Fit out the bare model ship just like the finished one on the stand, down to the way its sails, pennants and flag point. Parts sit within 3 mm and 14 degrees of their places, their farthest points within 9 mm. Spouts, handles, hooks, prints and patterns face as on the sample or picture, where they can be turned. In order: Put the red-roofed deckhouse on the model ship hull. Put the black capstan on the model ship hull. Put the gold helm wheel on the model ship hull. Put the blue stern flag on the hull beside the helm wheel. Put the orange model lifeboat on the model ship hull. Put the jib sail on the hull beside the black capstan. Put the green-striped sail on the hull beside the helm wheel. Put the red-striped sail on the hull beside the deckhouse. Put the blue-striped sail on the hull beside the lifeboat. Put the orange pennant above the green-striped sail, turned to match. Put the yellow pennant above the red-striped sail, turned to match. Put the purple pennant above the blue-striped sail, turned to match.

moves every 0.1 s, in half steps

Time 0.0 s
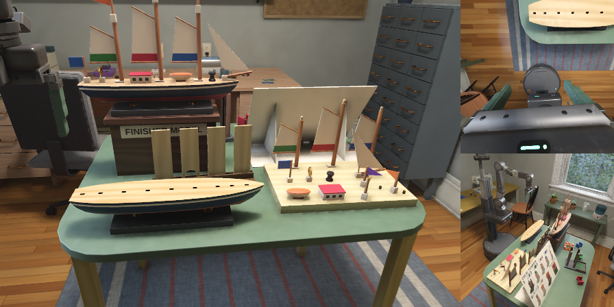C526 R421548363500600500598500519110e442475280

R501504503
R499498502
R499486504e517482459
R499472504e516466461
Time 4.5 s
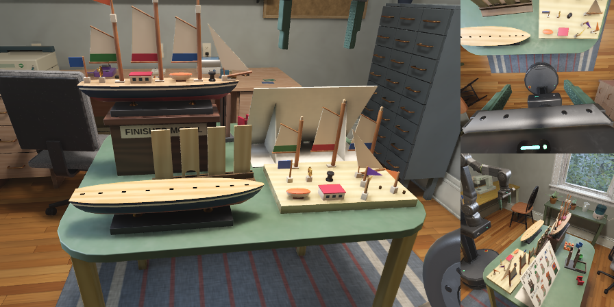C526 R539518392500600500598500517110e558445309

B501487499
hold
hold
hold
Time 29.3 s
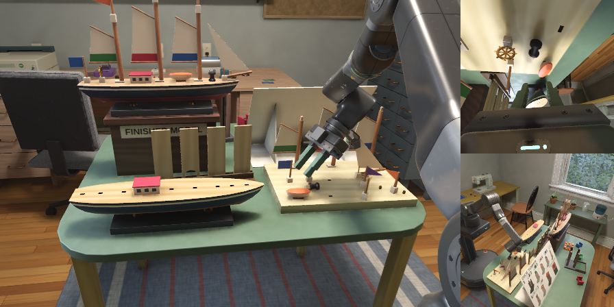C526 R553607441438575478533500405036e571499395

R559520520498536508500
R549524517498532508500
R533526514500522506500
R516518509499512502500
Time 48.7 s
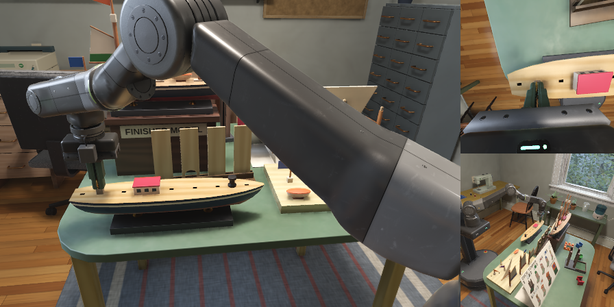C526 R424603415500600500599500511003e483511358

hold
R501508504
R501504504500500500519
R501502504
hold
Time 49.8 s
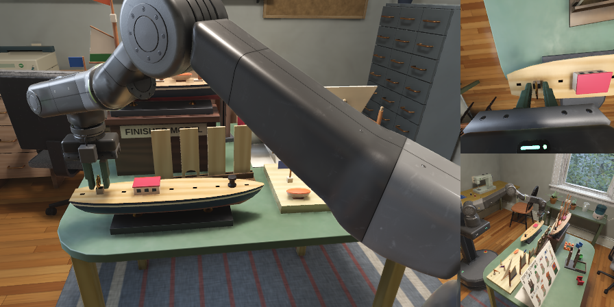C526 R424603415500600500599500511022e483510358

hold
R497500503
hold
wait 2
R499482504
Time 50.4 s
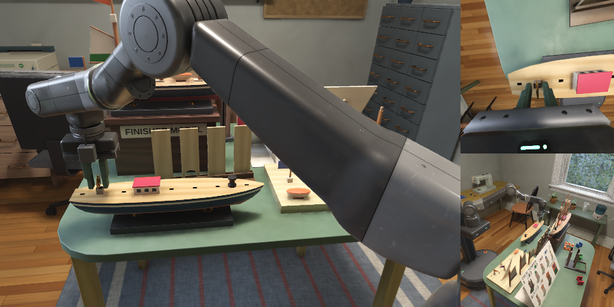C526 R424603415500600500599500511022e483510358

R501462504
R514450509500506500500
R533454514498512499500
R562464523498520499500
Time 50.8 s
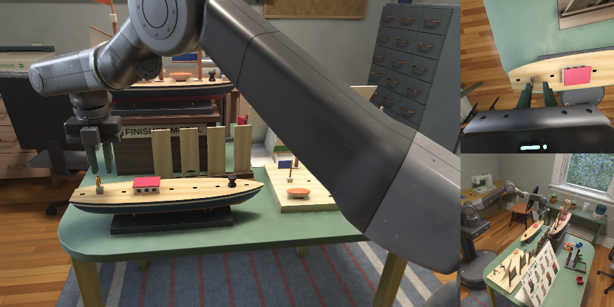C526 R429592416500600500600500505022e486504358

R587478531500528500500
R604492536500532500500
R608502536500536500500
R606510537498538499500
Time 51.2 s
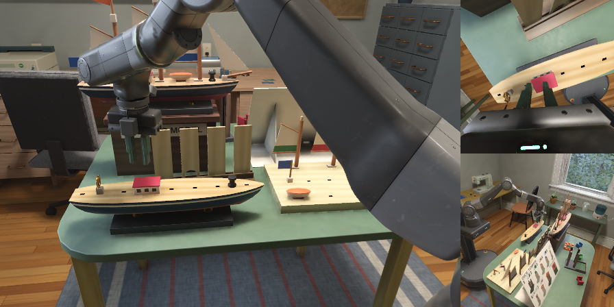C526 R451590423499600500598501480022e497493361

R602512536498538499500
R598514536501538498500
R594514533501540498500
R592516533500540500500
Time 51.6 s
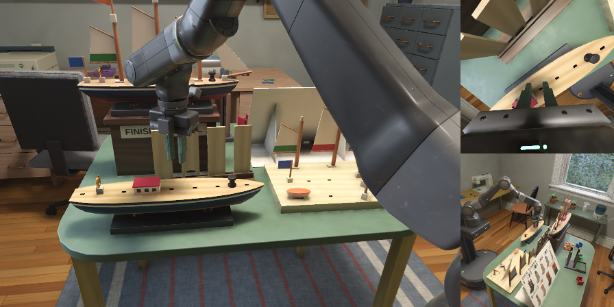C526 R471593430500600500588500453022e507487366

R592516535500538500500
R592516535500538500500
R592516535500540500500
R592514533498540499500
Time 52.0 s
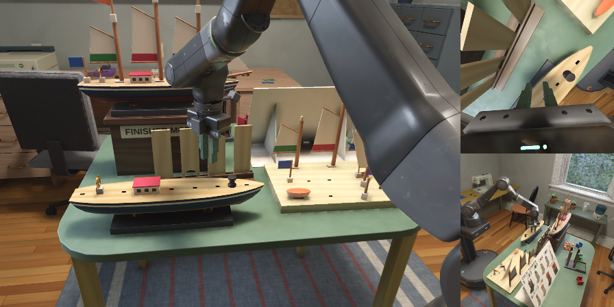C526 R491596437499600500571500429022e516485371

R592514533498538499500
R594512535501538498500
R596512536501540498500
R598508536500540500500
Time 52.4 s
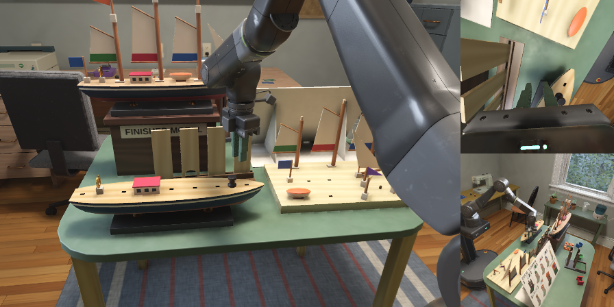C526 R512598444500600500547500412022e526485377

R602508536500538500500
R608508537500536500500
R608508537500536500500
R604510536500532500500
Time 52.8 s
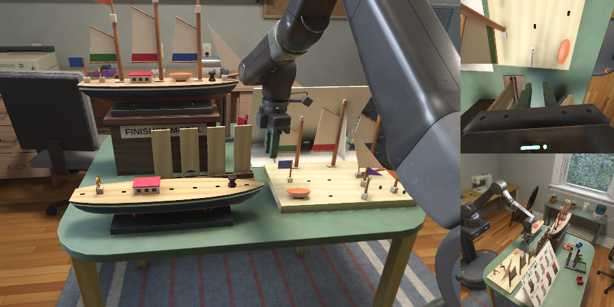C526 R534599451499600500521500402022e538486382

R594512533501526498500
R571516528501520498500
R545520518500512500500
R520516510500506500500
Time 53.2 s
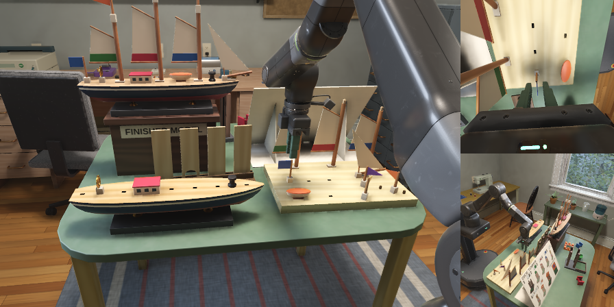C526 R548602455499600500509500400022e546489387

hold
hold
hold
R499518504
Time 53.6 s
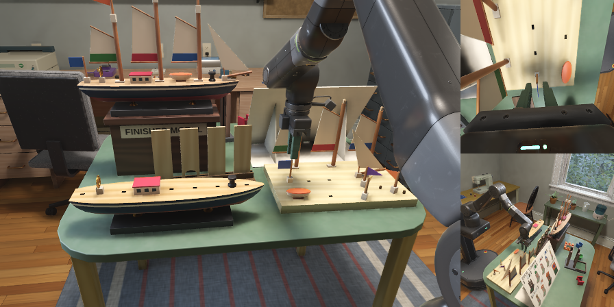C526 R548602456500600500508500400022e546489387

R501536504
R501552504
R500556506
R501556504
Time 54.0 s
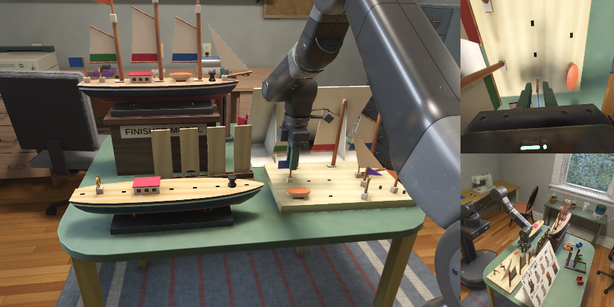C526 R548612456500600500508500400022e546494391

R501550504
R499538504
R499526504
R499514504
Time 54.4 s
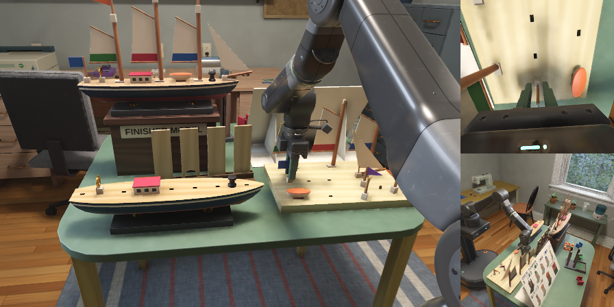C526 R548619456500600500508500400022e545499393

hold
hold
R499504502498500499478
hold
R499504504500500500500
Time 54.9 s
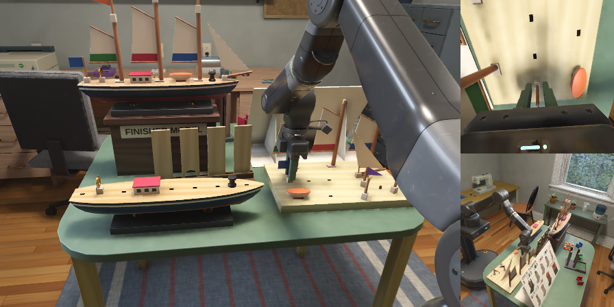C526 R548619456500600500508500400022e545499394

hold
hold
hold
hold
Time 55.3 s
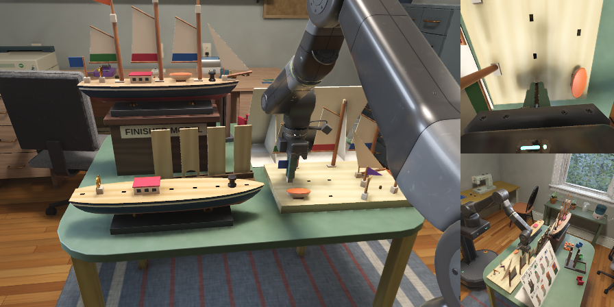C526 R548619456500600500508500400005e545499394

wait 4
R501504504
hold
hold
hold
R501494504
R501482504
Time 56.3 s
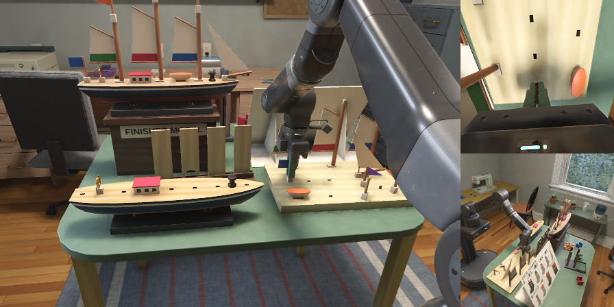C526 R548618456500600500509500400005e545499393

R499466504
R497456503
R480456498
R456462493
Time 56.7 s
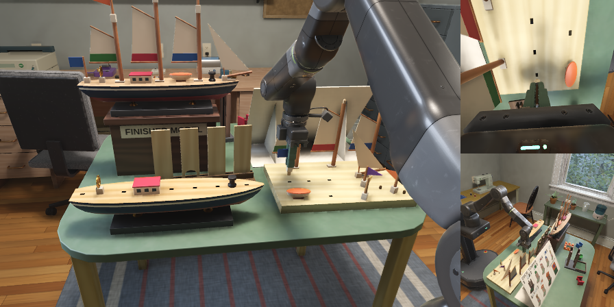C526 R546609455500600500508500400005e545493390

R428466484
R405470477
R394474471
R391478473
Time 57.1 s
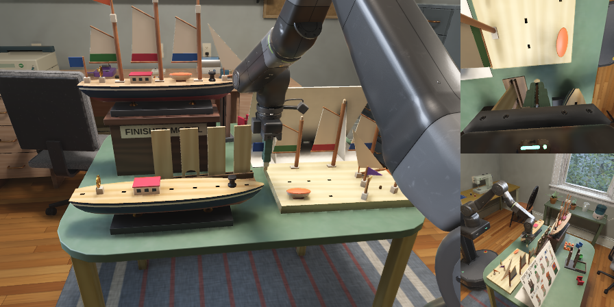C526 R526602449500600500508500400005e536488383

R391480473
R391480475
R391478473499498502500
R391478473
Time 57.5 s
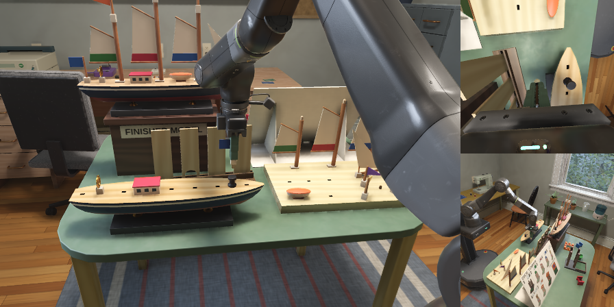C526 R502597442500600500509500400005e524486377

R393478473
R393476473
R394476471498498499500
R394476471
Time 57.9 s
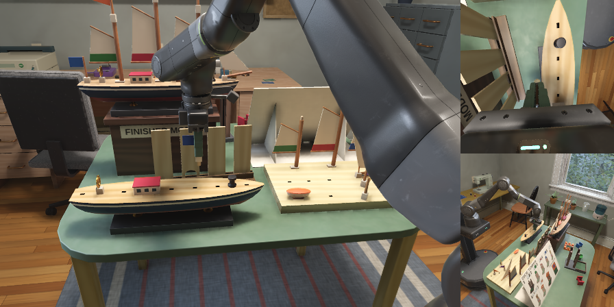C526 R479591435500600500510500401005e514486370

R393476473
R393474473
R394474471
R394476469
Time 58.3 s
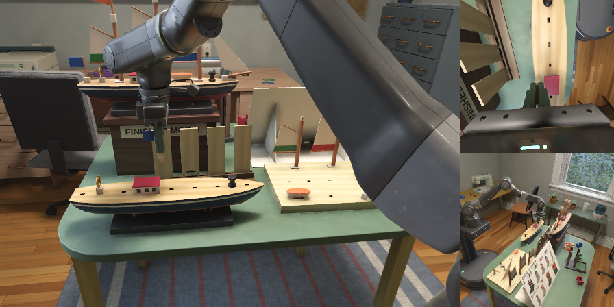C526 R456585428500600500510500401005e503489364

R392476469
R392476469499498502500
R392484471
R392492471
